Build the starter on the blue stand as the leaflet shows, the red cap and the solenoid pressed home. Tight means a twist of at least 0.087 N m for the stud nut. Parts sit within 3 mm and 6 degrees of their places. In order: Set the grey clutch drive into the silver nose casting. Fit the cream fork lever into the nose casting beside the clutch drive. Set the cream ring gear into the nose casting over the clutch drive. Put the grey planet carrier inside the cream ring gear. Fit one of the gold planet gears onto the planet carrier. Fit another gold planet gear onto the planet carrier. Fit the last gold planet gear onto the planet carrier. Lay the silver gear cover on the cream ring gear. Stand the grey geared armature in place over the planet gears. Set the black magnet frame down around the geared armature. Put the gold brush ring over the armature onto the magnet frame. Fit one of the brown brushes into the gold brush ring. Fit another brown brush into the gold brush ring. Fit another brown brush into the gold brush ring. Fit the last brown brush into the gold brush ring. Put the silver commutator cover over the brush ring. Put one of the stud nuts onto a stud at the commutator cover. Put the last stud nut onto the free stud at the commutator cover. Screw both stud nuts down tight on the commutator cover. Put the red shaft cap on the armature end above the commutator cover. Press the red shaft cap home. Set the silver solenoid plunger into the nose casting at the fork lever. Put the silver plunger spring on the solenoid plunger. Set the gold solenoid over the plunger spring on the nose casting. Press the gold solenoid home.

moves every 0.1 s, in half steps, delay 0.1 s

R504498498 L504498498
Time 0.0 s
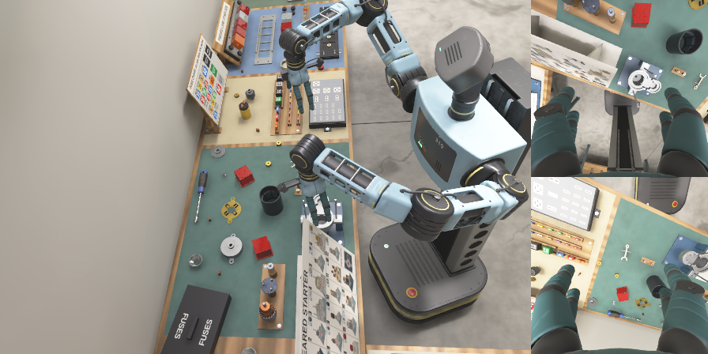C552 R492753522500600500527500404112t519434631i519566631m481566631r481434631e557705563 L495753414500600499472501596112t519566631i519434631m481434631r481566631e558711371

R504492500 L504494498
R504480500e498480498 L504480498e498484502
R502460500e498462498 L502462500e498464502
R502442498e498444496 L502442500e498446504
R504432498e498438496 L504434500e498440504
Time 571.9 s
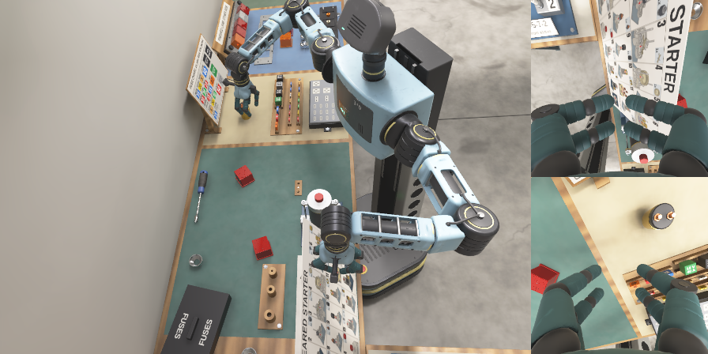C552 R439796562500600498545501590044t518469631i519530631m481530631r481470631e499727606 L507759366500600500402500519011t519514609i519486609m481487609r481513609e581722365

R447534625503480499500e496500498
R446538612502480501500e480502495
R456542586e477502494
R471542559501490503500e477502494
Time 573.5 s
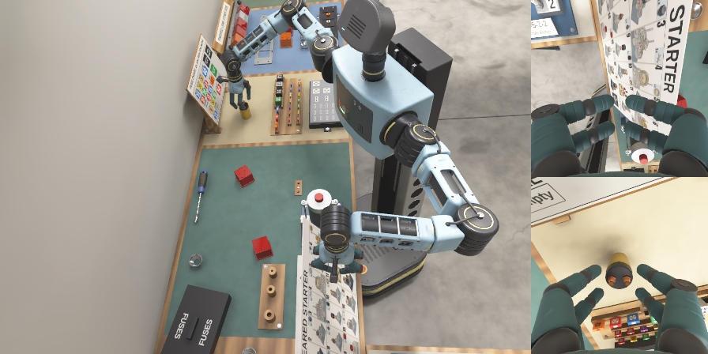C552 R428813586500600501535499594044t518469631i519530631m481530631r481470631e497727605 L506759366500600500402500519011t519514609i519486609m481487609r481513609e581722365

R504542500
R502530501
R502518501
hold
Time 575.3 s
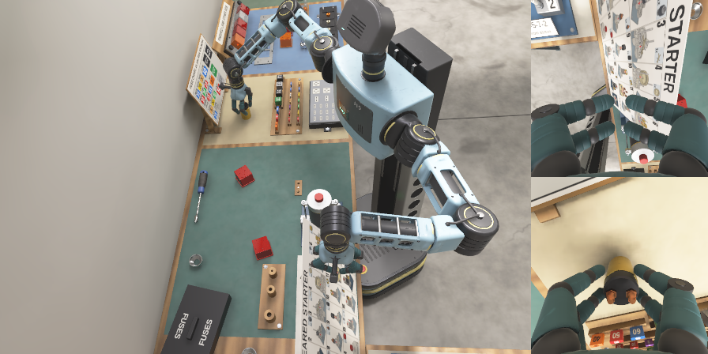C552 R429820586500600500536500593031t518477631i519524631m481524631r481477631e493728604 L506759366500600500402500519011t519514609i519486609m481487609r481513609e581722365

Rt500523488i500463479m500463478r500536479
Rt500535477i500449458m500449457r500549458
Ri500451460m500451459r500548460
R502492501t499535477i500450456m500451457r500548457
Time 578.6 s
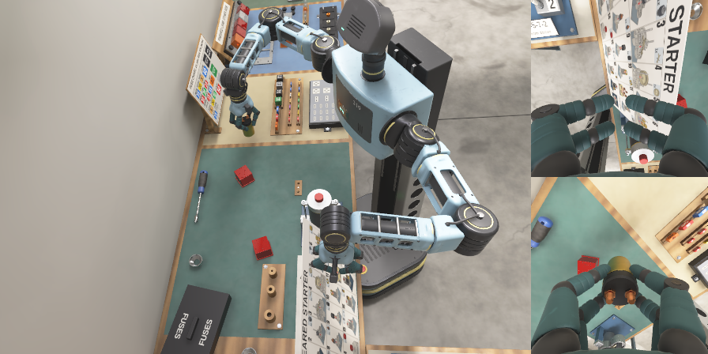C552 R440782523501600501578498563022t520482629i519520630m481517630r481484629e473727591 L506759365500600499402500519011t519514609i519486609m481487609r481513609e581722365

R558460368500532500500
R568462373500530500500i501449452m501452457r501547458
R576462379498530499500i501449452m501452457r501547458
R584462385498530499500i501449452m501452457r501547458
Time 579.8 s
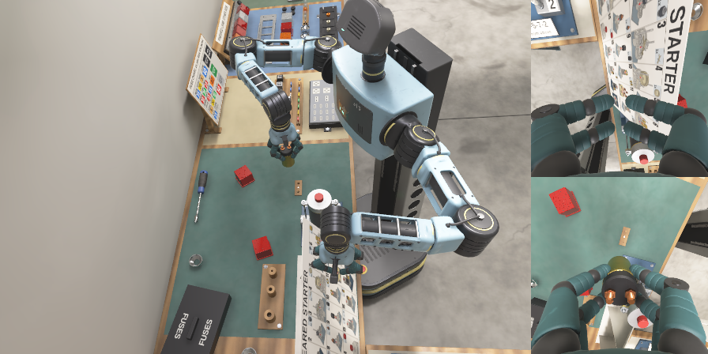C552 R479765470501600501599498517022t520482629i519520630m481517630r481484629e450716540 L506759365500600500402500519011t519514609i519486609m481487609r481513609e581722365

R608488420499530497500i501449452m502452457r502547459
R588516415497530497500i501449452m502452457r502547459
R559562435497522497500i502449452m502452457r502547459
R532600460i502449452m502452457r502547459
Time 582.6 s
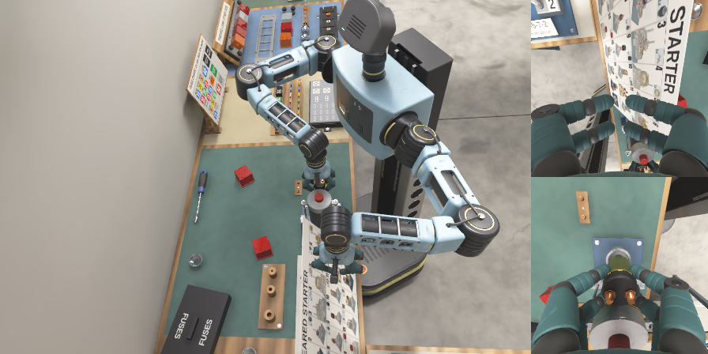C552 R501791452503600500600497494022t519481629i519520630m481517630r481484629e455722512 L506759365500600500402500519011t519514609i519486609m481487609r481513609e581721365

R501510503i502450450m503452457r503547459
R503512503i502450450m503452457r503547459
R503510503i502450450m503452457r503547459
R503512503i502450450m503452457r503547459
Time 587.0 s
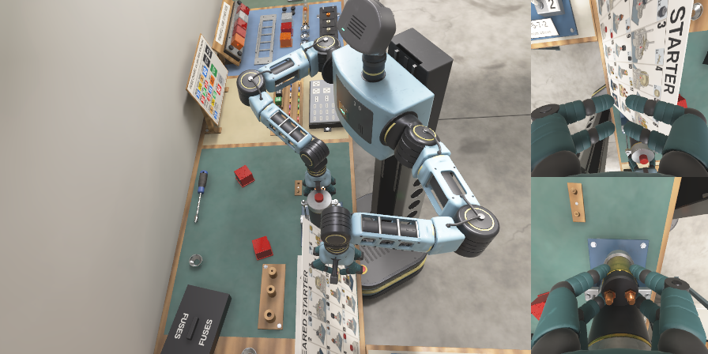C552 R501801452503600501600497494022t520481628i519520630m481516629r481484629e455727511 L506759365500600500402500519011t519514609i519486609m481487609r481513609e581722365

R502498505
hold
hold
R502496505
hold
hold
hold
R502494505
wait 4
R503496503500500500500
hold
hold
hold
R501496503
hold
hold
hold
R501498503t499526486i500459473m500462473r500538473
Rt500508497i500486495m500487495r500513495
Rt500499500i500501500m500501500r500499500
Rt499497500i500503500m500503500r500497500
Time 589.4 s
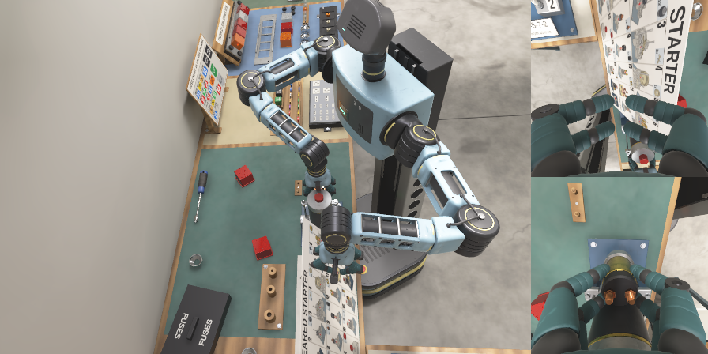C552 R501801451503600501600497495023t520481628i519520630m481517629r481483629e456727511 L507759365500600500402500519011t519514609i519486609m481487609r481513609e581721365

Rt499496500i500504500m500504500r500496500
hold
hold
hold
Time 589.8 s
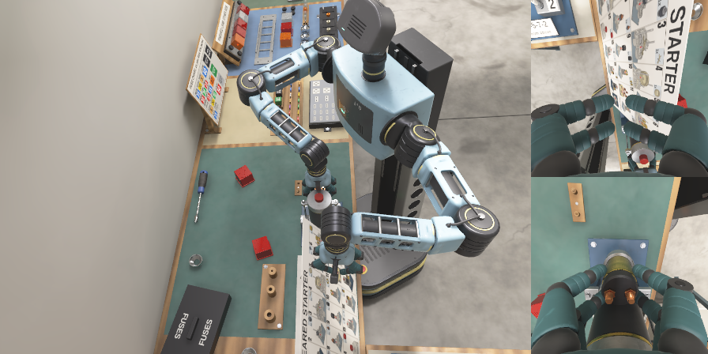C552 R501801451503600501600497495032t520476628i519525630m481522630r481479629e455727511 L507759365500600500402500519011t519514609i519486609m481487609r481513609e581721365

hold
R501500503t500501500
R501496503
R502480505
R502456505497500501500
R502424505
R500398504r500501500
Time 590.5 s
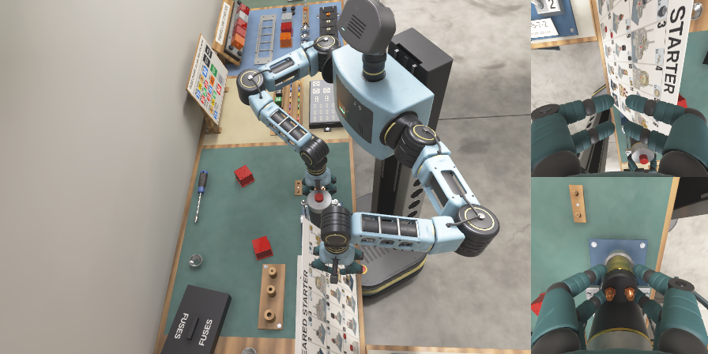C552 R501799452503600500600497494032t520477628i519525630m481522630r481478630e455726512 L506759365500600500402500519011t519514609i519486609m481487609r481513609e581721365

R500382504500500500500t500498501i500501500m500504500r500497500
R501380503t499497502i500502501m500505501r500495501
R501396503t499496502i500503501m500505501
R501420503r500496501
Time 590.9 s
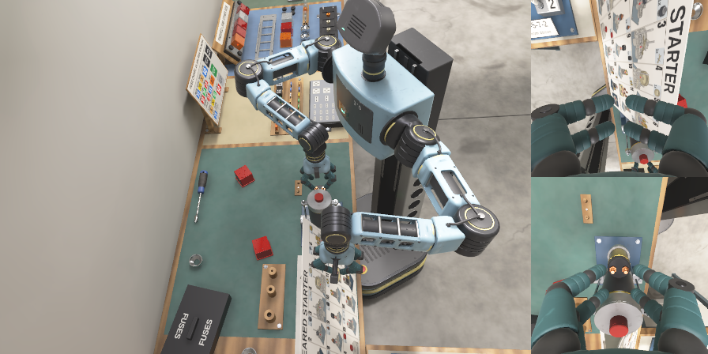C552 R501782452502600499600498494034t519475629i519526630m481524630r481476630e455718514 L507759365500600500402500519011t519514609i519486609m481487609r481513609e581721365

R503452503t500498501m500502501
R503476503r500498501
hold
hold
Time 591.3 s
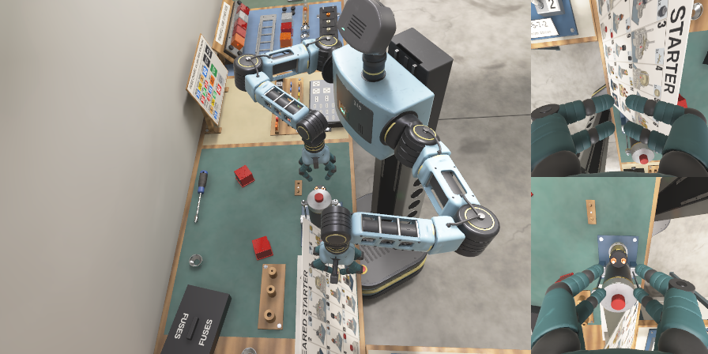C552 R501772452502600500600498494039t519472631i519528631m481528631r481473631e455714515 L507759365500600500402500519011t519514609i519486609m481487609r481513609e581721365

hold
R500496504t500499500i500501500m500501500r500499500
R496478514t500487500i500513500m500513500r500487500
R489460528t500485500i500515500m500515500r500485500
R476448557
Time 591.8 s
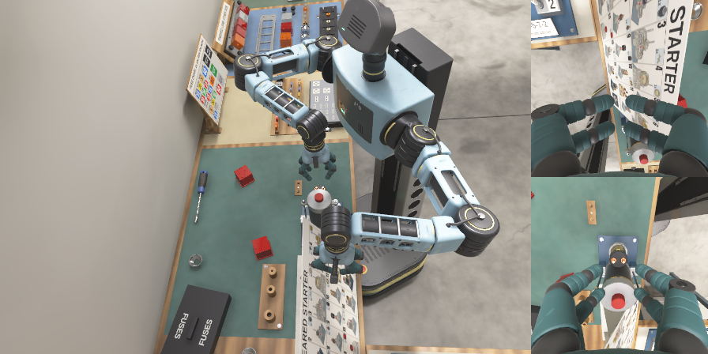C552 R501771452502600500600498494044t519469631i519530631m481530631r481470631e455714515 L507759365500600500402500519011t519514609i519486609m481487609r481513609e581721365

R463448584
R452452610
R446460623
R446466623
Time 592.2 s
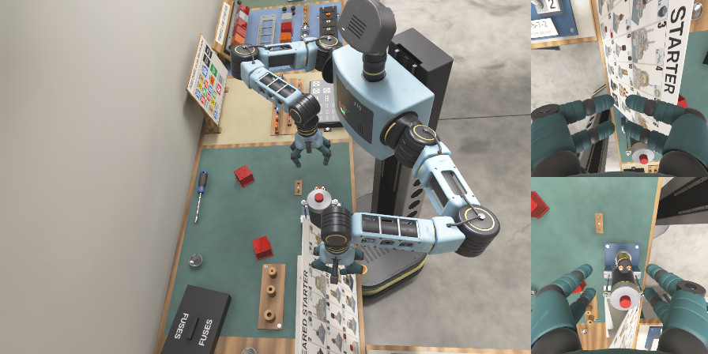C552 R496763463503600499600497494069t519457631i519542631m481542631r481457631e452711527 L507759365500600500402500519011t519514609i519486609m481487609r481513609e581721365

R450472613
R461476594
R471482573
R481488546
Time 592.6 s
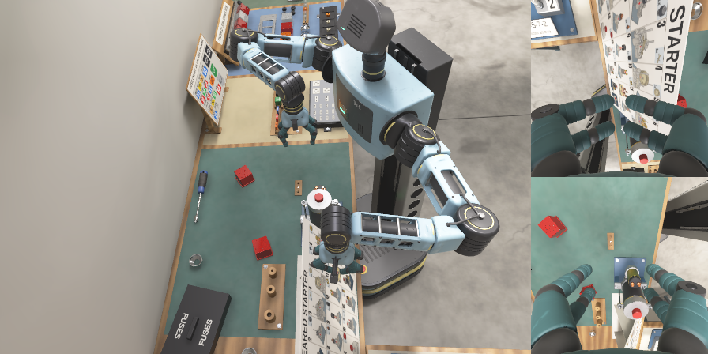C552 R488758481503600499600497494069t519457631i519542631m481543631r481457631e451712549 L506759365500600500402500519011t519514609i519486609m481487609r481513609e581721365

hold
hold
hold
hold
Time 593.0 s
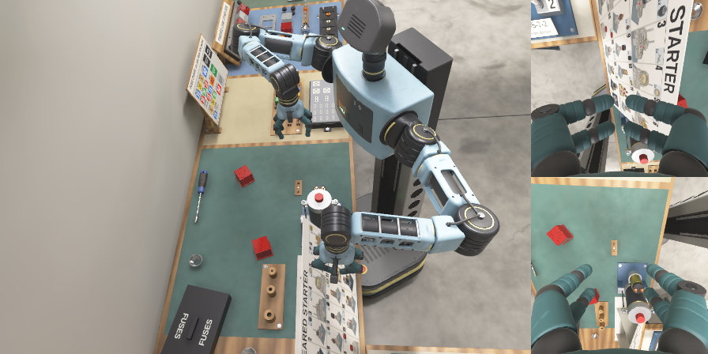C552 R485756486503600499600497494069t519457631i519543631m481543631r481457631e453712555 L506759365500600500402500519011t519514609i519486609m481487609r481513609e581721365

hold
hold
hold
hold
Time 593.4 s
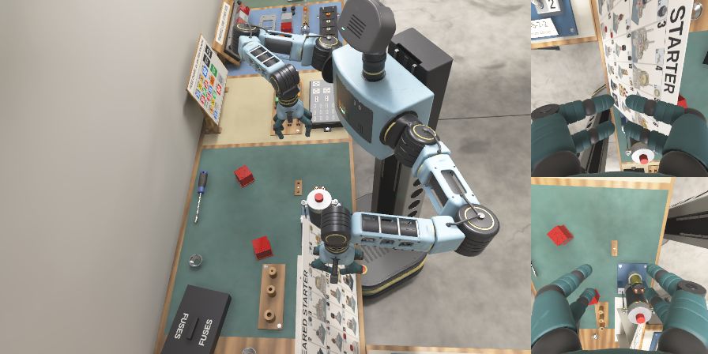C552 R485756486503600500600497494069t519457631i519543631m481543631r481457631e453712555 L507759365500600500402500519011t519514609i519486609m481487609r481513609e581721365

hold
hold
hold
hold
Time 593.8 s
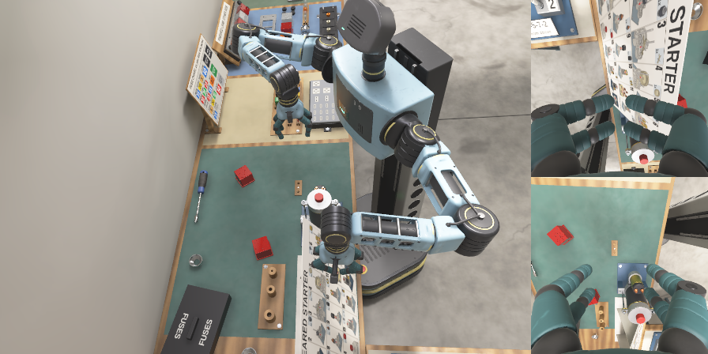C552 R485756486503600500600497494069t519457631i519543631m481543631r481457631e453712555 L506759365500600500402500519011t519514609i519486609m481487609r481513609e581721365

done
